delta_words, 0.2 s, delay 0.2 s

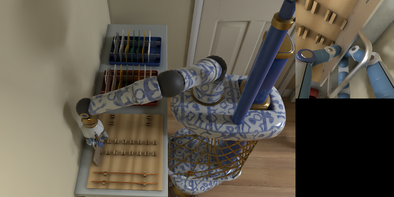R -246 1073 579, -2 100 0, -100 -2 3, 1, tips 0 -15 146, 4 0 146, -7 1 146. Base. Camera 1143, -1 80 60, 100 2 0

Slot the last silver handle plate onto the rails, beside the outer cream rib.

R left 2 up 15 open 20t500521487i472486476m527487477 B500500500
